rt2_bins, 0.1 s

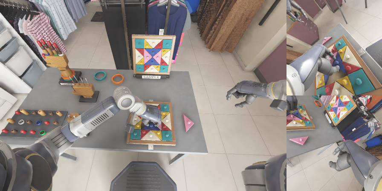R 412 -389 151, 0 0 -100, 82 57 0, 15, tips 15 26 124, 15 68 125, 7 44 75, -10 40 66, -21 39 60. L 341 -33 35, 0 0 -100, -1 100 0, 13, tips 15 -27 124, 15 -66 125, 6 -44 68, -10 -41 62, -21 -39 56. Base. Head 2 55. Camera 105 1 618, 57 2 -82, 3 -100 0

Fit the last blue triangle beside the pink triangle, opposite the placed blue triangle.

0 128 128 128 128 128 128 216 128 128 128 128 128 128 128 128 128 128 128 128 128 128 128 128 128 131 128 128 128 214 128 129 128 128 128 128 128 128 128 128 128 128 128 128 128 128 128 128 128 128
